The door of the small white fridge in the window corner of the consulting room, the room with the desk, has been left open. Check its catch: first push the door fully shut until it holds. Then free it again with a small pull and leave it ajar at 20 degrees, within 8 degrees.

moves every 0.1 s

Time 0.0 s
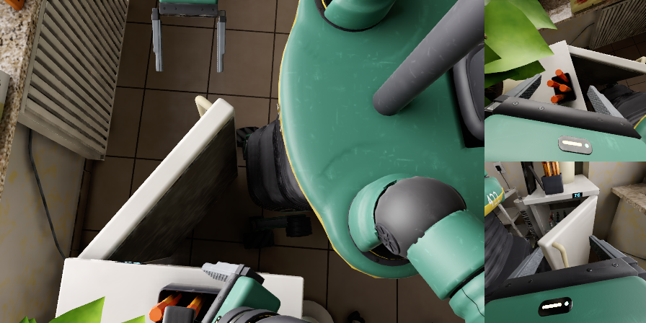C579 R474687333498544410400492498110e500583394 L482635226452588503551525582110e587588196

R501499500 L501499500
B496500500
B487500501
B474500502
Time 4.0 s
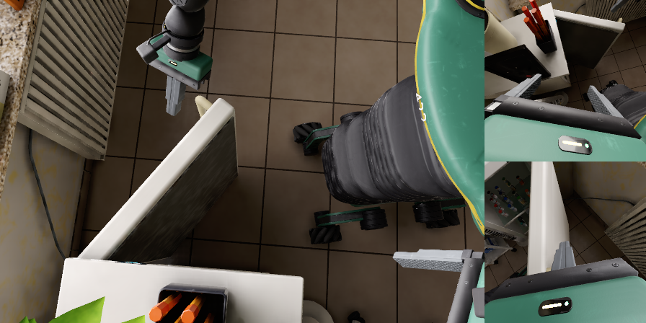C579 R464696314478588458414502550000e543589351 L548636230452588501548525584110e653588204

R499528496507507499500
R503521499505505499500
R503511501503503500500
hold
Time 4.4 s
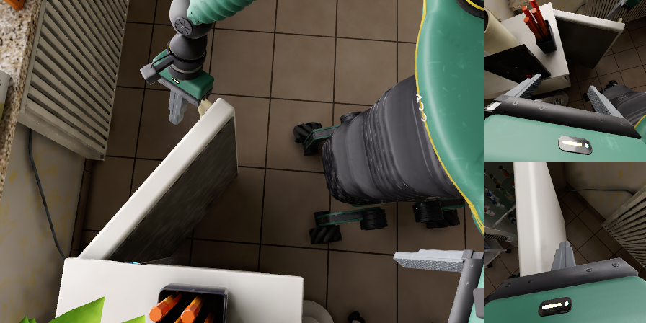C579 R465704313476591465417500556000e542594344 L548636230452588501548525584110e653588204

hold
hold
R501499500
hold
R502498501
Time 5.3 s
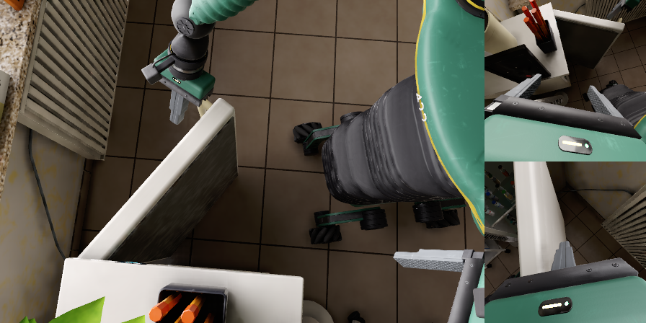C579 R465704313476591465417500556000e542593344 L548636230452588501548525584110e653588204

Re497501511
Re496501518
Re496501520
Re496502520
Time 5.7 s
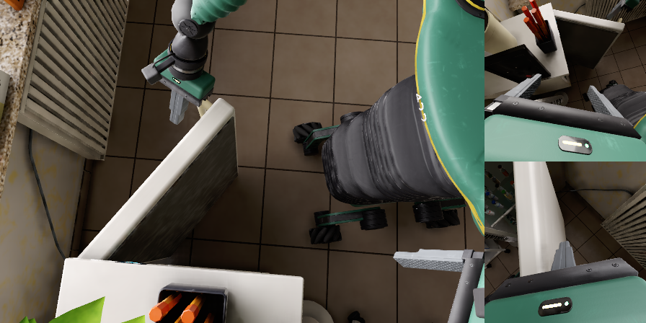C579 R465704313476591465417500556000e541593350 L548635230452588501548525584110e653588204

Re496503519
R505499498
R510499495500499499500e501498505
R517498490500498499500
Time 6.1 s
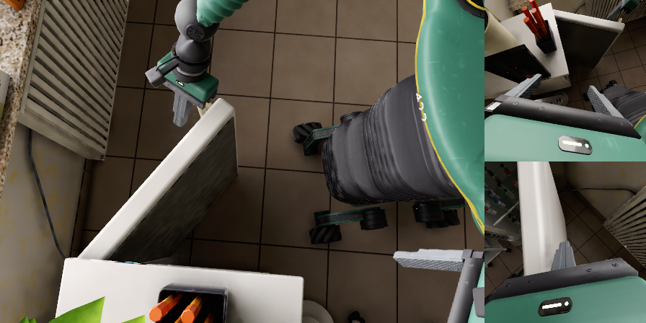C579 R468704311477591465417500555000e541593355 L548636230452588501548525584110e653588204

R522498486499497500500
R527498480499496501500
R531499476499495501500
R536499469499495500500
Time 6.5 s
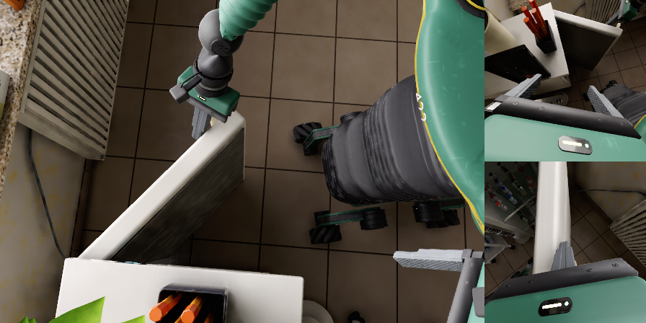C579 R479704303478590463414500550000e543589354 L548636230452588501548525584110e653588204

R536499465499495500500
R535498460499494500500
R533498459499494500500
R529498458499494500500
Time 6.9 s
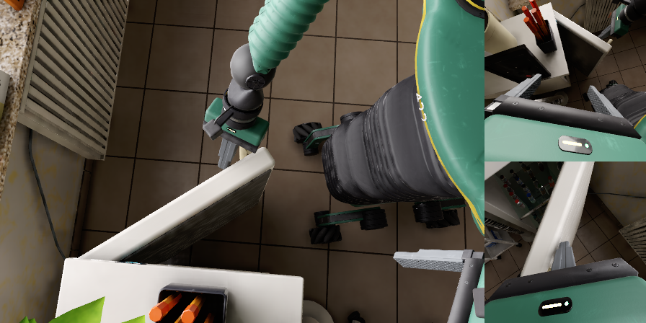C579 R493704286480589460410499544000e547585347 L548636230452588501548525584110e653588204

R527498457499494500500
R524498455498494500500
R521498454498494500500
R517498456499494500500
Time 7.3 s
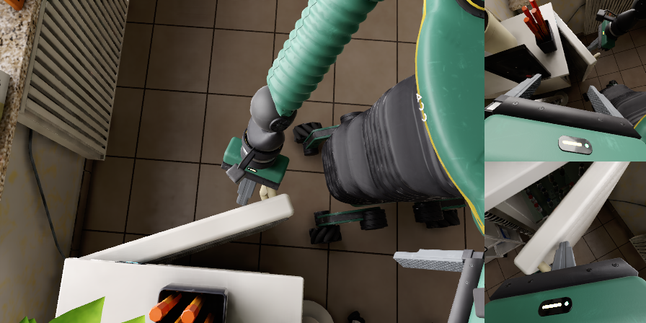C579 R502704267483589457407500536000e550586336 L548635230452588501548525584110e653588204

R513498461499495500500
R509498469499496500500
R506499476499497500500
R504498478499498500500
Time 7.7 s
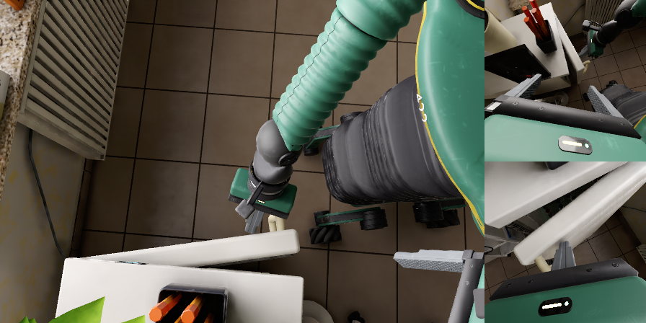C579 R506705254486589456405500531000e552589327 L548636230452588501548525584110e653587204

R504498475499497501500
R504498474499497501500
R503498477499497500500
R501498483499498500500
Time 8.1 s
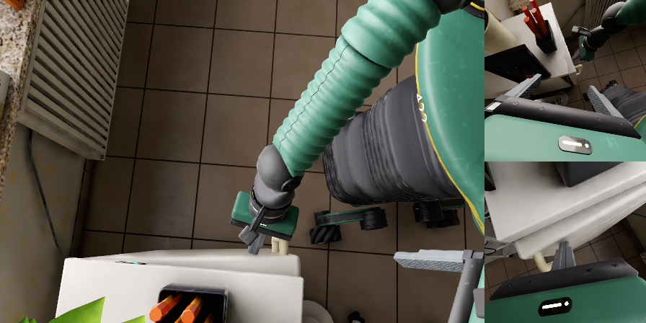C579 R507705244488588455404501527000e554592320 L548636230452588501548525584110e653587204

R501498487e499508495
R501498488499499501500
R501498490
R500498490499499500500
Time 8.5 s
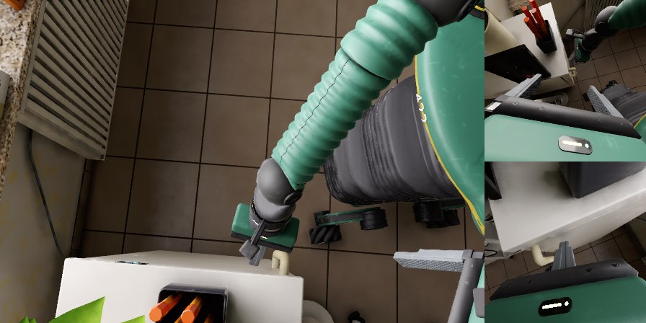C579 R507704239488588454403500525000e554595318 L548635230452588501548525584110e653588204

R500498492499499500500e497507498
R500498495e497505499
R500498498e499503499
hold
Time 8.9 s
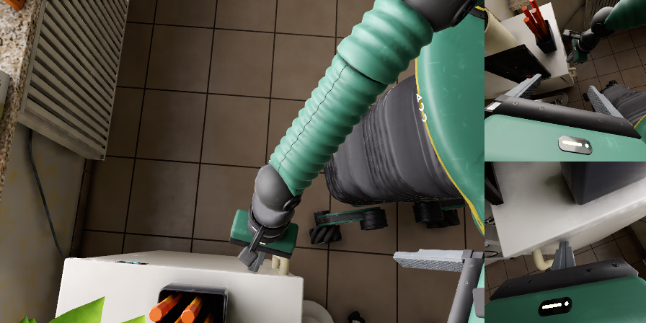C579 R507704236489588453403501525000e553597318 L548636230452588501548525584110e653587204

hold
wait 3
R501498502
R500497503
R500497502
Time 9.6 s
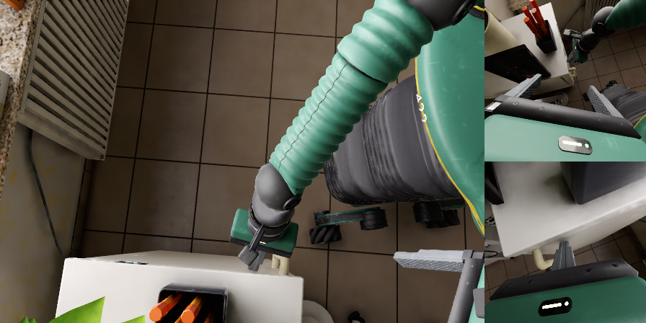C579 R507704237488588453403500525000e553597318 L548636230452588501548525584110e653588204

hold
hold
R503492505500499500500
R504487508
R503489507
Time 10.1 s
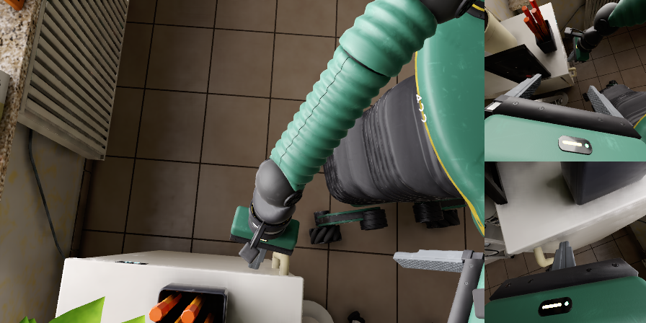C579 R507702238489588453403500524000e554594319 L548636230452588501548525584110e653588204

Re497499504
R503497502501500500540
R507488509501500500540
R516478516501499500540
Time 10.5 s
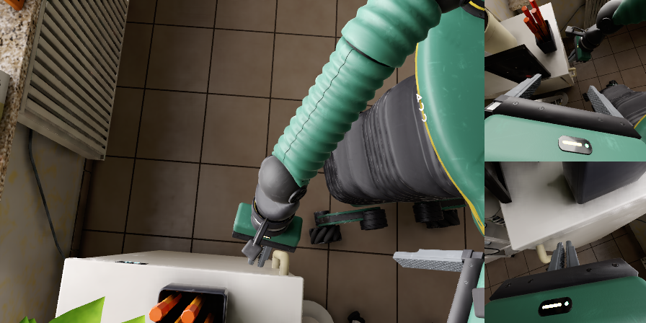C579 R509699240489588454403500524015e554591321 L548636230452588501548525584110e653587204

R523477519500499500540
R529485518501499500532
R528503510
R523519500501499499500
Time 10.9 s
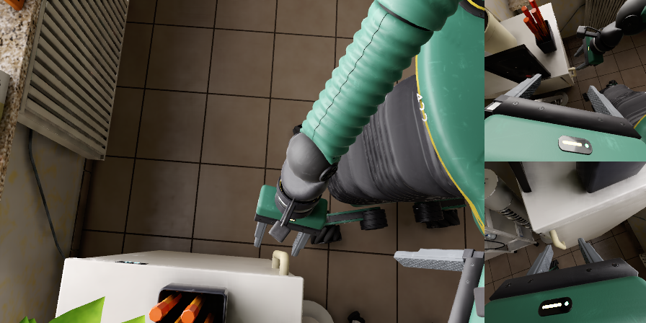C579 R519694246489588454403499523061e559581326 L548635230452588501548525584110e653587204

R513530491501498499500
R505532487
R501529488501499500500e490527486
R500523490e491524490
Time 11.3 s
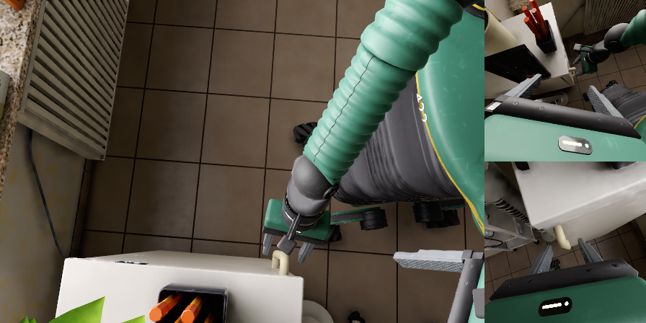C579 R522708242491589456402500521061e556590319 L548636230452588501548525584110e653587204

R500512494e494515495
R501503498e496506500
R500499500499500500478e496503502
R500503499e497506499
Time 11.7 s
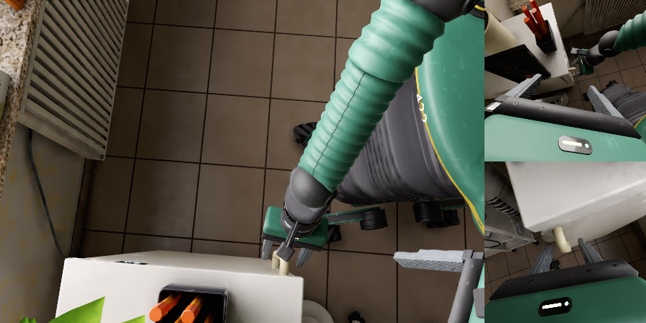C579 R522711240491589456402500521057e554594319 L548635230452588501548525584110e653587204

R500508497e499509494
R500506498e500508494
R500501499e500504497
Re500501499
